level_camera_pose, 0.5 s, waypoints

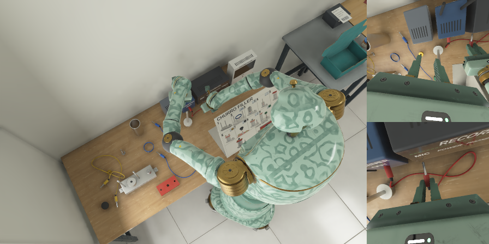R 61 1576 737, -15 95 26, 85 0 52, 12. L -95 1426 681, -12 99 -3, 99 12 11, 32. Base. Camera 1624, -5 92 38, 100 5 0
R515894434485595526585500552012 L476856420488599497599512511032 B500500500

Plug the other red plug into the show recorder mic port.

R514895438485595526585500552000
